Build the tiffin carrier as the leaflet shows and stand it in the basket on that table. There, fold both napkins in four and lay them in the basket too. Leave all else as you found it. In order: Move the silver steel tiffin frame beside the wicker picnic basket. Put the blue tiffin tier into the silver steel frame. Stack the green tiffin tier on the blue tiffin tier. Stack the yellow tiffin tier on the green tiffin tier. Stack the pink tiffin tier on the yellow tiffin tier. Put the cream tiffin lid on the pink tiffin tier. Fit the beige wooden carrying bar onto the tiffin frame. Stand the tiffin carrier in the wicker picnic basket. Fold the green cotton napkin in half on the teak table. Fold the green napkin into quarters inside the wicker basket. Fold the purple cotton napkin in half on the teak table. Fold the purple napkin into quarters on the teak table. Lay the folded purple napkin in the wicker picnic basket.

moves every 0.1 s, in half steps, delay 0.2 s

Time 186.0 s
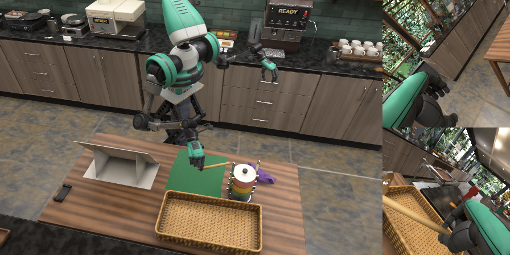C544 R513767460509594468525467409002t515533624i516556625m507545563r490543556l478542551e432762536 L628751633513599489426517565044t515483624i521424625m504424625r487423622l473421609e559757704

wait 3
R498498499500502500500i504478490
R498498499499506497500
R500500500501510496500
R501500498501514496500
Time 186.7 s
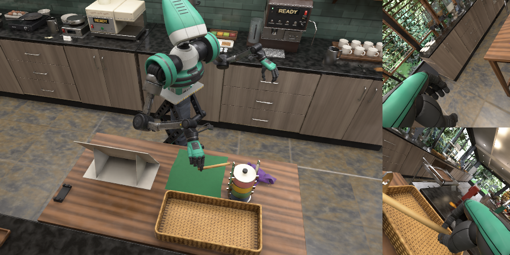C544 R513766459509594468523467409002t515533624i517556625m507545563r490543556l478542551e433762536 L628751633513599489426517565044t515483624i521424625m504424625r487423622l473421609e559757704

R501500498501516496500
R501498498500516493500
R501498498501512496500
R501500498499508497500
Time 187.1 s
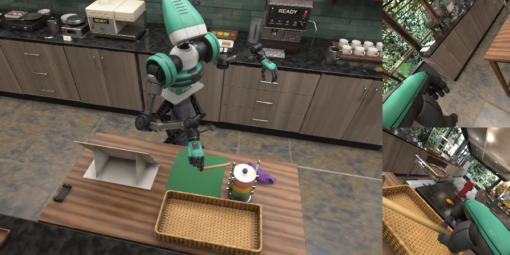C544 R513766459509594467512466407002t515533624i517556625m507545563r490543556l478542551e436764537 L628751633513599489426517565044t515483624i521424625m504424625r487423622l473421609e559757704

R500500500
R500500500500502500500
hold
Rt505525490
